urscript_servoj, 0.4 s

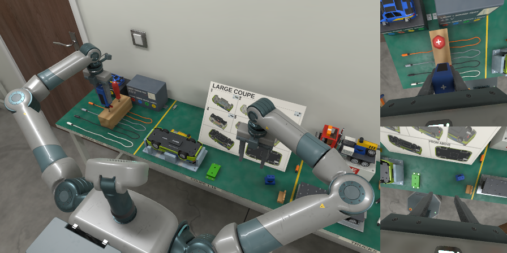R joints 126 50 -100 116 -61 96 -114, 483 -252 978, 0 0 -100, 0 -100 0, 70. L joints 132 63 -119 88 107 -100 22, 568 515 954, 0 0 -100, 0 -100 0, 42. Torso joints 498. Base. Camera -214 -372 1880, 61 33 -72, 44 -90 -4
servoj([2.2060, 0.8674, -1.7487, 2.0265, -1.0714, 1.6707, -1.9960]) # right
rq_move(115) # right
servoj([2.2962, 1.0985, -2.0706, 1.5341, 1.8755, -1.7379, 0.3815]) # left
rq_move(172) # left
set_torso([0.498])
set_base([0.000, 0.000, 0.0000])

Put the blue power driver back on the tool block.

servoj([2.2881, 1.1007, -2.0704, 1.5366, 1.8718, -1.7325, 0.3812]) # left
rq_move(192) # left
set_base([0.000, 0.000, -0.0001])
